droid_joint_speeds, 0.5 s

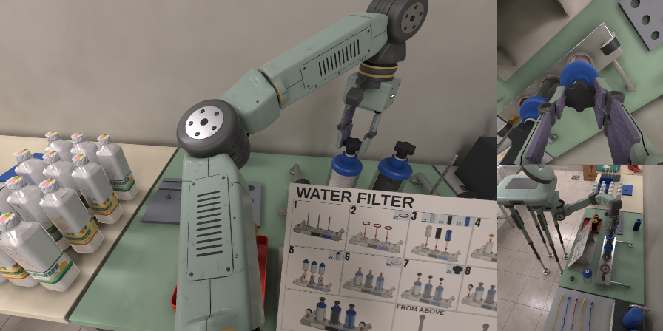R joints -13 110 70 77 73 113 157, 700 -250 262, 0 0 -100, 73 68 0, 37. Torso joints 602. Base. Camera 243 -1 545, 79 -1 -61, -1 -100 0

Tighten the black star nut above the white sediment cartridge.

[0.01, -0.02, -0.02, 0.00, 0.02, 0.02, 0.27, 0.59, 0.000, 0.000, 0.000, 0.000]
